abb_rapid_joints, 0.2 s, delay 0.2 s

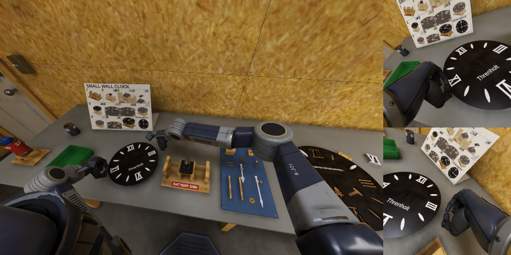R joints -10 81 -99 62 71 -40 49, 491 235 90, -17 21 -96, 79 61 -1, 0, tips 17 35 107, 19 53 108, 7 43 74, -10 40 66, -21 39 59. L joints 93 10 -33 112 34 -91 -16, 337 448 61, 12 -23 -97, -88 -48 1, 0, tips 17 -39 106, 19 -51 108, 6 -44 68, -10 -41 61, -21 -40 55. Torso joints 650. Base. Camera 114 14 634, 70 10 -70, 15 -99 0
T_ROB_R: MoveAbsJ [-10.2,81.5,-99.4,61.8,71.4,-40.3,49.2], vmax, fine, tool0;
T_ROB_R: g_MoveTo 0.0;
T_ROB_R: Set_thumb [17.2,35.1,106.7];
T_ROB_R: Set_index [18.9,52.7,108.0];
T_ROB_R: Set_middle [6.6,43.5,74.1];
T_ROB_R: Set_ring [-10.1,39.8,65.9];
T_ROB_R: Set_little [-21.4,39.0,59.4];
T_ROB_L: MoveAbsJ [92.8,9.5,-32.7,112.0,34.0,-91.1,-16.0], vmax, fine, tool0;
T_ROB_L: g_MoveTo 0.0;
T_ROB_L: Set_thumb [17.2,-39.3,106.1];
T_ROB_L: Set_index [19.2,-51.0,107.8];
T_ROB_L: Set_middle [6.3,-43.8,68.1];
T_ROB_L: Set_ring [-9.5,-41.2,60.7];
T_ROB_L: Set_little [-21.2,-40.2,55.2];
Set_torso [650.2];
Set_base [0.0,0.0,0.0];

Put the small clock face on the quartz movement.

T_ROB_R: MoveAbsJ [-14.2,77.9,-101.7,56.4,64.4,-36.8,61.2], vmax, fine, tool0;
T_ROB_R: Set_thumb [17.3,41.8,106.8];
T_ROB_R: Set_index [18.6,51.6,107.9];
T_ROB_R: Set_middle [6.5,43.5,73.7];
T_ROB_R: Set_ring [-10.2,39.9,65.0];
T_ROB_R: Set_little [-21.1,38.9,59.5];
T_ROB_L: MoveAbsJ [93.2,7.9,-31.7,109.5,30.8,-85.0,-10.5], vmax, fine, tool0;
T_ROB_L: g_MoveTo 0.5;
T_ROB_L: Set_thumb [18.2,-41.7,105.7];
T_ROB_L: Set_index [19.7,-49.8,106.9];
T_ROB_L: Set_middle [6.2,-43.8,68.3];
T_ROB_L: Set_ring [-9.6,-41.4,60.6];
T_ROB_L: Set_little [-20.9,-40.2,55.2];
Set_torso [651.0];
Set_base [0.0,0.1,0.0];
